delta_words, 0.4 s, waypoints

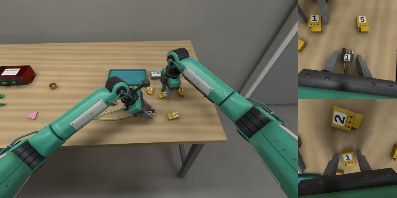R 83 618 545, -17 98 -7, 34 -1 -94, 46. L 1 616 433, 57 82 6, 10 0 -99, 46. Camera 634, 0 77 64, 100 0 0

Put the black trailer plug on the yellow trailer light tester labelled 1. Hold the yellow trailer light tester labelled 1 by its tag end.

R down 1 close 40 L down 1 tipright 1 close 40
